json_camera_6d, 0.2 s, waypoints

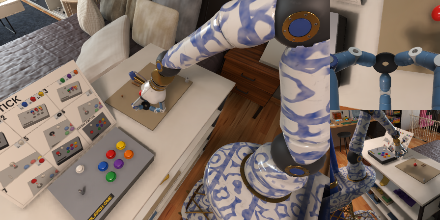R -75 -15 732, -34 46 82, 79 -33 52, 31, tips 0 -23 132, 21 12 132, -20 12 132. Base. Camera 1505, 3 -62 -79
{"arm": {"position": [-0.075, -0.015, 0.732], "rotation": [-0.506, -0.826, 0.248, 0.791, -0.329, 0.516], "gripper": 0.031, "thumb": [0.000, -0.023, 0.132], "index": [0.021, 0.012, 0.132], "middle": [-0.020, 0.012, 0.132]}, "base": [0.000, 0.000, 0.000]}

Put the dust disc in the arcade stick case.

{"arm": {"position": [-0.126, 0.044, 0.669], "rotation": [-0.554, -0.816, 0.164, 0.726, -0.377, 0.576], "gripper": 0.016, "thumb": [0.000, -0.020, 0.130], "index": [0.017, 0.008, 0.130], "middle": [-0.017, 0.009, 0.130]}, "base": [0.000, 0.000, 0.000]}
